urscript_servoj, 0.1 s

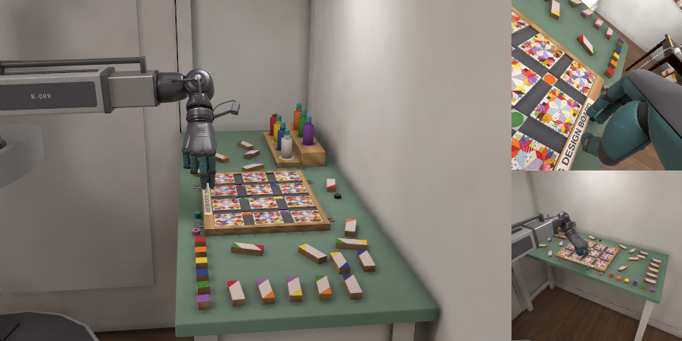R joints -11 92 88 -37 -90 86, 648 10 71, 0 0 -100, 25 -97 0, 21, tips 15 29 122, 24 65 123, 6 66 123, -9 31 78, -18 32 70. Torso joints 550. Base. Camera 988 -1243 557, -17 93 -34, 98 18 0
servoj([-0.2000, 1.6076, 0.088, -0.6427, -1.5695, 1.5044])
rq_move(197)
set_thumb([0.015, 0.029, 0.122])
set_index([0.024, 0.065, 0.123])
set_middle([0.006, 0.066, 0.123])
set_ring([-0.009, 0.031, 0.078])
set_little([-0.018, 0.032, 0.070])
set_torso([0.550])
set_base([0.000, 0.000, 0.0000])

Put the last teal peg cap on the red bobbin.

servoj([-0.1366, 1.5855, 0.085, -0.6477, -1.5747, 1.5481])
set_thumb([0.015, 0.030, 0.122])
set_middle([0.006, 0.065, 0.123])
